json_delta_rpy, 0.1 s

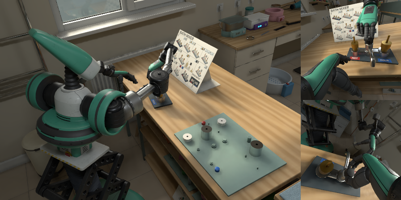R 602 -103 110, -1 0 -100, -58 82 0, 24, tips 15 27 124, 24 65 125, 6 66 125, -9 40 58, -21 40 53. L 529 54 73, -6 -46 -89, -97 23 -5, 96, tips 15 12 123, 21 -106 124, 4 -106 125, -13 -107 122, -28 -104 102. Base. Camera -527 -834 927, 67 47 -58, 51 -85 -10

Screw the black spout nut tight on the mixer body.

{"right": {"rotation": {"roll": 0.0, "pitch": 0.0, "yaw": -9.0}, "grip": 0.09, "ring": {"ring_x": -0.9, "ring_y": 0.7, "ring_z": -0.3}, "little": {"little_x": -0.3, "little_y": 0.8, "little_z": -1.7}}}
